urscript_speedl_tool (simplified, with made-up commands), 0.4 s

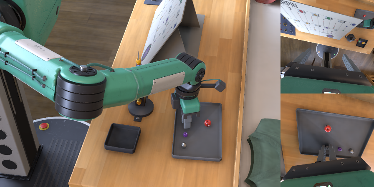R 102 1032 938, 1 100 -1, 18 -1 -98, 12. L -29 682 1262, 0 100 0, -16 0 -99, 110. Camera 1901, -2 70 72, 100 3 0

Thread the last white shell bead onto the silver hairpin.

right: speedl(in_tool([0.000, 0.001, -0.013, 0.01, -0.01, 0.00]), a=5)
right: rq_move(235)
left: speedl(in_tool([0.000, 0.000, 0.000, 0.00, 0.00, 0.00]), a=5)
left: rq_move(0)
